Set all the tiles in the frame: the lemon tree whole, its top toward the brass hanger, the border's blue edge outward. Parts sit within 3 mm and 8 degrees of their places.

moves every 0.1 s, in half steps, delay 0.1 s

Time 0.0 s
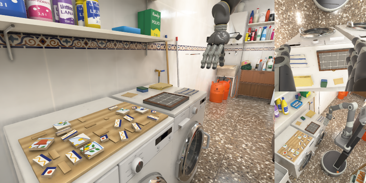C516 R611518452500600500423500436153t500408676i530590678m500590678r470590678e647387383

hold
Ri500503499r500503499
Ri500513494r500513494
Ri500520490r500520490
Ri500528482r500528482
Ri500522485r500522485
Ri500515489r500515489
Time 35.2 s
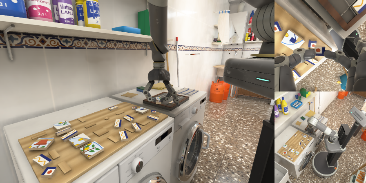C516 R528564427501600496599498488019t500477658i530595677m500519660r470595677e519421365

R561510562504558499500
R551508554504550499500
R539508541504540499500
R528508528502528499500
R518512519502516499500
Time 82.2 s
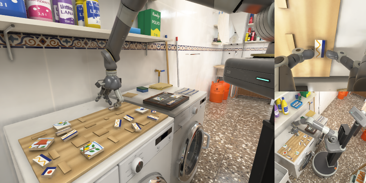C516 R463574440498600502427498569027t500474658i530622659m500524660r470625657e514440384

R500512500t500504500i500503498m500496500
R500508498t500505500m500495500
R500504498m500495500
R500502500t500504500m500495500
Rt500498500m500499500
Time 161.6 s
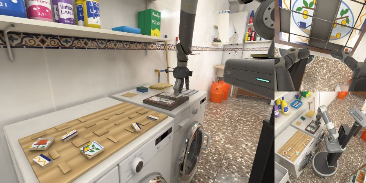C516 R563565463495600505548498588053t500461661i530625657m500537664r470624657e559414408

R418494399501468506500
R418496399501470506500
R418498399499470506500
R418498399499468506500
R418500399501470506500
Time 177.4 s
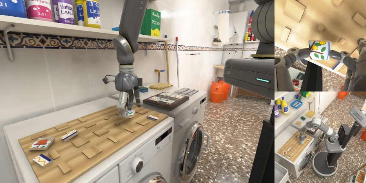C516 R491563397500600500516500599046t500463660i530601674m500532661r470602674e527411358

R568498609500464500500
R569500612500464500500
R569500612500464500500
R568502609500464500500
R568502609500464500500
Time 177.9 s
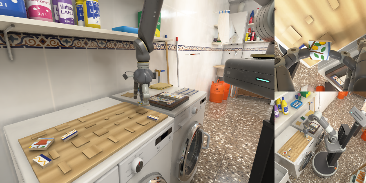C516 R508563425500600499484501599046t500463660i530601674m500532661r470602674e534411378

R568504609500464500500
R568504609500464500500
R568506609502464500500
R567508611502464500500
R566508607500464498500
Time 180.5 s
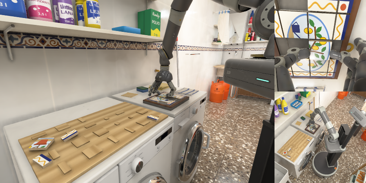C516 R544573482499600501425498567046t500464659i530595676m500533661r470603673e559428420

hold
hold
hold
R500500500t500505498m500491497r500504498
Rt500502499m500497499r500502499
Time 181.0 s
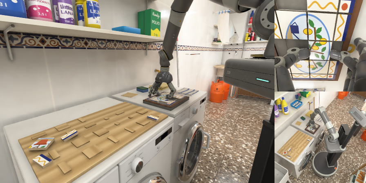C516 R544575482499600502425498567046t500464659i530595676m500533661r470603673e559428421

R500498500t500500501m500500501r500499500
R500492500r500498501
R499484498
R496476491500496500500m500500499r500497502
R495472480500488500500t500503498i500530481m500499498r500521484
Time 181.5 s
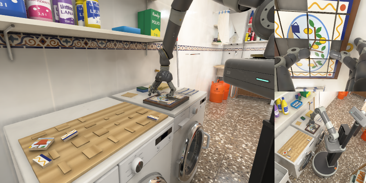C516 R543572482499600502425498566047t500463660i530595676m500533662r470603673e559427420

R487470462500476500500t500510498m500491498r500522483
R479474441498466500500t500503498i500523484m500498498r500519486
R472482421498454500500t500500499i500508493m500497499r500509493
R468488406500444500500t500505500m500496500
R467492401500442500500t500503499i500501499m500496499r500499500
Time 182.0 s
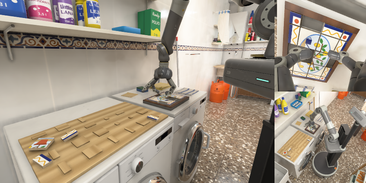C516 R538566467498600501408498539038t500468658i530623658m500528660r470625657e561418413

R465494401500442500500t500503500i500501499m500497500r500500499
R465498401498442500500t500501499m500498499r500501499
R467500401498442500500t500503499i500496504m500495499r500501499
R467500401498442500500t500499500i500501500m500499500r500505496
R465502401500442500500t500502499i500498502m500496499r500503497
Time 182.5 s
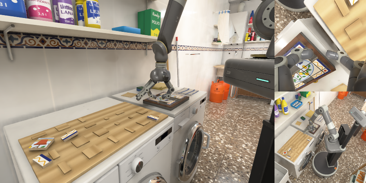C516 R529565439498600500401498483028t500472657i530623658m500523659r470620661e560409403

R465506401500442500500t500502500i500501498m500502501r500505496
R466508403498442500500t500502500r500505496
R470510412498448500500i500504497
R474514428500458500500r500503497
R479520443500468500500
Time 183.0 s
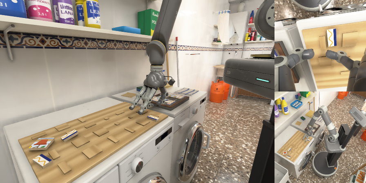C516 R520567413498600499423498436028t500473658i530622659m500524660r470625657e554406395

R485526459498476500500i500501499
R492528475498486500500
R497524489500492500500
R499514494
hold
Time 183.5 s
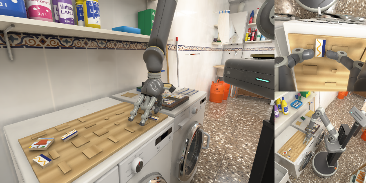C516 R517573405499600498436498424028t500473658i530624657m500524660r470625657e546410393

hold
hold
R500506500
R500510500
R500514500
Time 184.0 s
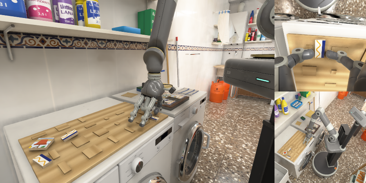C516 R517574405499600498435498424028t500473658i530624657m500524660r470625657e545411394

R500514500500500502500t500504500m500496500
R500510500t500505500m500495500
R500506500
Rt500504500m500495500
Rt500498500m500499500
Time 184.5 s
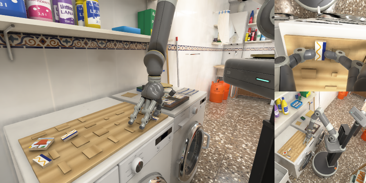C516 R517577405498600498435497424020t500477658i530624657m500520660r470625657e544413395

Rt500501499i500498502m500496498r500498502
Rt500503497i500493506m500493496r500493506
Rt500505497m500491495
R500498500i500492506r500492506
R500494500t500506498i500492506m500490496r500492506
R500490498i500492506r500492506
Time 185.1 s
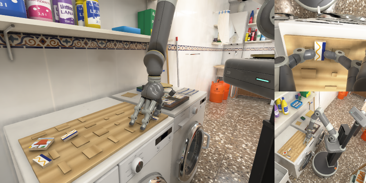C516 R517577405498600498435497424020t500477658i530616664m500519660r470617663e544413395

R500486498t500506497i500492505r500492505
R500482500i500492505r500492505
R500478500i500492505r500492505
R500478500i500492505r500492505
R500486500i500493504r500492505
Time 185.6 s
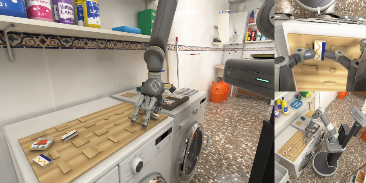C516 R517572405498600498435497424019t500476658i530604672m500519660r470605671e547410393

hold
hold
R505488514
R512476528i500498501
R521474548
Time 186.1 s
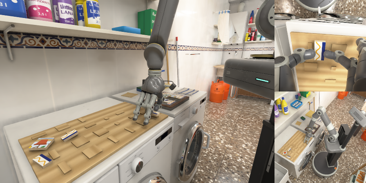C516 R518569407498600498435498424019t500476658i530599675m500519660r470598675e549408393

R528480569500502500500
R536490589e540502537
R543494601500502498500e541510543
R546500606e544516548
R546502606500502500500e542520547
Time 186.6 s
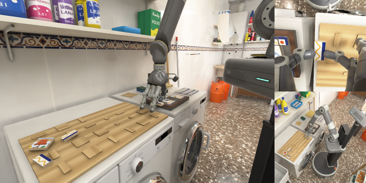C516 R527566429499600498434498425019t500476658i530597676m500519660r470598675e561407401

R541504594502502500500e535520542
R532506578
R524508555
R516508537
R509514521
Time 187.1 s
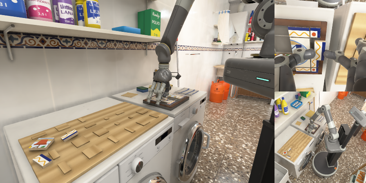C516 R536567451498600499434498425019t500476658i530597676m500519660r470598675e570413413

R505520512
R501520504
R500514500500502500500
R500506500
hold
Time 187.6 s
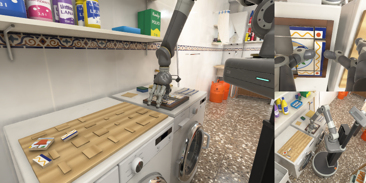C516 R537572453498600499433498426019t500476658i530597676m500519660r470598675e570417416

hold
R499502498502500499500
R500506498
R500508498500498498500
R500510500
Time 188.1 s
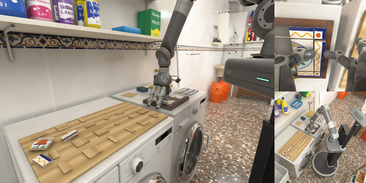C516 R537573453499600500433499426019t500476658i530597676m500519660r470598675e569417416

R500510500
R500506500
hold
hold
Rt500503498m500495498
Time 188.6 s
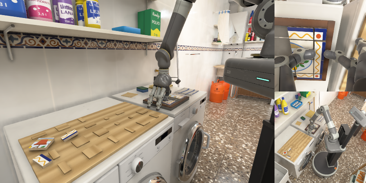C516 R537574453500600500434500425019t500476658i530597676m500519660r470598675e568418417

Rt500499500m500499500
Rt500498500m500502500
Rt500497500m500503500
hold
hold
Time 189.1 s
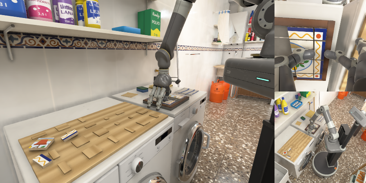C516 R537574453500600500434500425023t500475658i530597676m500521660r470598675e568418417

R500496500t500497500m500502500
R500490500m500502500
R497480495t500499500i500511494m500502500r500511494
R488472489500496500500t500501500i500516490r500518488
R473472477498488500500i500516490r500519487
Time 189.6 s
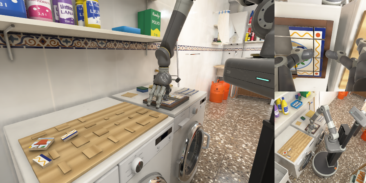C516 R536570452500600500435500424028t500472658i530606671m500523661r470607671e568415414

R453474464499480498500i500514490r500515488
R432478448499472498500i500513490r500510492
R413484433497464495500r500507495
R407488424497460495500i500506495r500504497
R406492423497460495500
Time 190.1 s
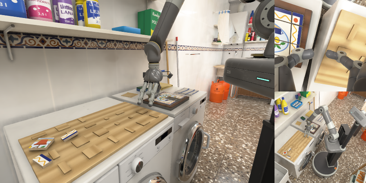C516 R520565439502600498455499411027t500473658i530623659m500524661r470624658e562413409

R406492423499460498500
R404494423499460498500
R406496423499460496500
R406496423499460496500
R406498423499460496500
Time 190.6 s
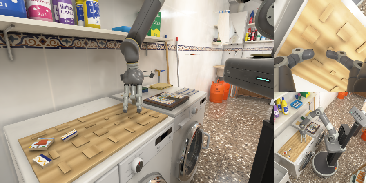C516 R494563417507600499493499400027t500473658i530625657m500524661r470624657e546415400

R404500423499460496500
R404502423499460496500
R406504423501460496500
R407506424501460496500
R406506421500460498500
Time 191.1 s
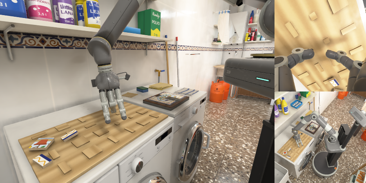C516 R468564396512599502531498405027t500473658i530625657m500524661r470624657e530423392

R406508423502460499500
R406510423503460497500
R413510427503462497500
R423512436502466499500
R438516450502474500500
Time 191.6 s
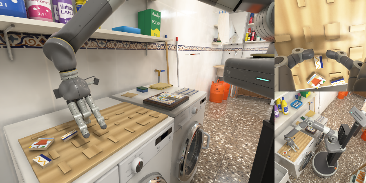C516 R442566376514599508564497423027t500473658i530625657m500524661r470624657e513437379

R456522462502482500500
R471524476502486500500
R483524486500492502500
R491518494500496502500
hold
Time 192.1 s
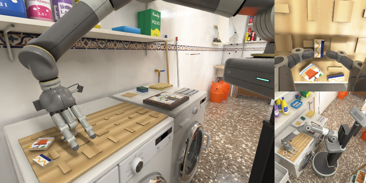C516 R433572368513599511574498433027t500473658i530625657m500524661r470624657e506448371

hold
hold
R500500500
hold
R500504500
R501508502
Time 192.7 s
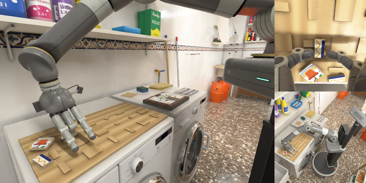C516 R433573368512599511574498433027t500473658i530625657m500524661r470624657e505449371

R501512502
R500512502t500504500m500495499
R500510500t500505500
R500506500m500495500
Rt500504500m500495500
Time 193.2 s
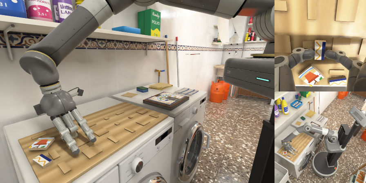C516 R433576368512599511574498433022t500476658i530625657m500521660r470624657e505451371

R502502500t500499500m500499500
Rt500501498i500499501m500495497r500498502
Rt500503497i500495504m500492495r500494505
R500500500t500505497i500492507m500491495r500493506
R500498500i500492506r500492506
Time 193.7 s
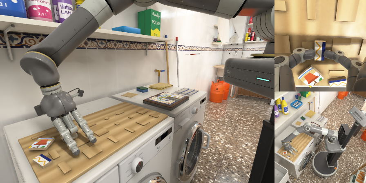C516 R433576368512599511574498433020t500476658i530622660m500519660r470621660e505451371

R500494500t500507497i500492506m500490496r500492506
R500490500i500492506r500492506
R500484500i500492505r500492505
R500480500i500492505r500492505
R500478500i500492505m500490495r500492505
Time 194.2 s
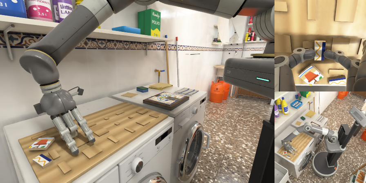C516 R433574368512599511574498433019t500476658i530611668m500519660r470611668e505450371

R500478500i500492505r500492505
hold
R500496500
hold
hold
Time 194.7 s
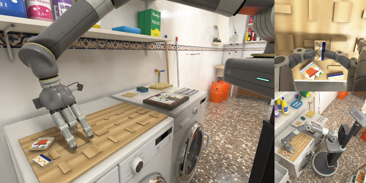C516 R433570368512599511574498433019t500477658i530600675m500519660r470600674e506447371

R508490510500508500500
R518482521500516500500
R532480539498528500500
R546484555498540501500
R558486574498552501500
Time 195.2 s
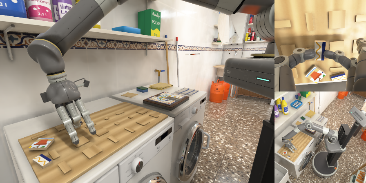C516 R440566376514599508559498419019t500477658i530600675m500519660r470600675e510441377

R568488583498558501500
R572490586498562501500
R572492586498562501500
R572494586500562502500
R572494586500562502500
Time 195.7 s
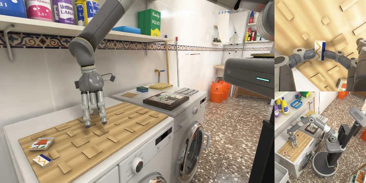C516 R457564397513599499510498401019t500477658i530600675m500519660r470600675e521432388

R572494586500562502500
R572496586500562502500
R572496584499562504500
R574496584501562502500
R572498584501562502500
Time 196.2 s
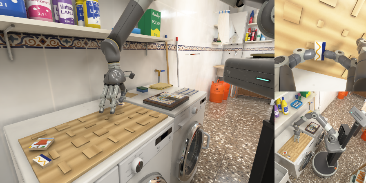C516 R476563420507599492452497412019t500477658i530600675m500519660r470600675e534424399

R570500585501562502500
R572500586501562502500
R574500584501560502500
R574502584504560501500
R570502583504562501500
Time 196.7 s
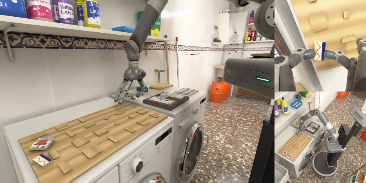C516 R496563443500600492411496455019t500477658i530600675m500519660r470600675e546421407

R570504583504562501500
R572506584504562501500
R572506584504562501500
R570506583504562501500
R570508583504562499500
